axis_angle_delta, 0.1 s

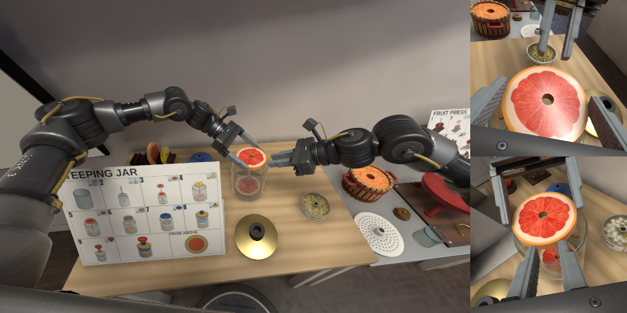R 498 -82 202, 27 78 -56, 94 -33 0, 24. L 523 -7 195, -29 -82 -50, -94 33 0, 97. Base. Head 5 45. Camera 131 8 579, 70 6 -71, 9 -100 0

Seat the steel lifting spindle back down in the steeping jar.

right position: 0.0 0.0 0.0
left position: 0.1 0.1 -0.7; rotation: 0.67 0.61 0.42 0.1; gripper: 9.4
base: 0.0 0.0 0.0
